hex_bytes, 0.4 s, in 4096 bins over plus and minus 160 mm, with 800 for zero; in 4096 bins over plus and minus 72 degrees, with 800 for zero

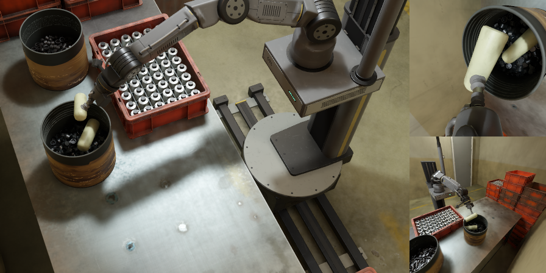R -295 1473 1062, -65 70 -29, 56 70 44, 0. Base. Camera 1734, 4 83 55, 100 -4 0

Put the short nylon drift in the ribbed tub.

8218C39778017FE8E7FFF800800800
